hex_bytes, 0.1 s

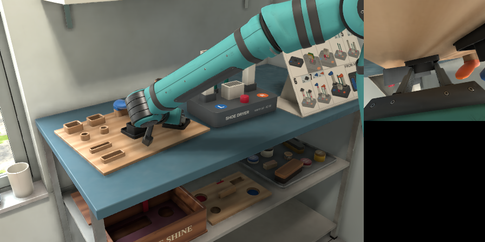R -38 433 969, 31 50 81, -93 0 36, 49. Camera 471, -1 41 91, 100 3 0

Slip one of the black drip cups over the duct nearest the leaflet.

7CB8027DD800800800A4E
